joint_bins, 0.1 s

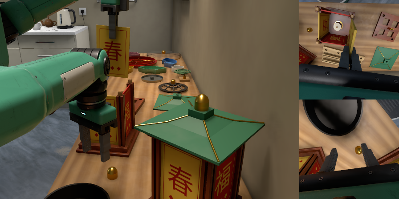R joints 89 41 -95 123 -94 85 -148, 460 -136 129, 0 1 -100, -77 64 1, 56. L joints 121 45 -97 113 119 -98 57, 475 191 357, -7 2 -100, 18 98 0, 3. Torso joints 595. Base. Camera 582 -688 472, 1 93 -36, 100 -1 0

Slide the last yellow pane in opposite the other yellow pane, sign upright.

128 128 128 128 128 128 128 129 127 128 127 129 127 129 129 0 128 128 128 128
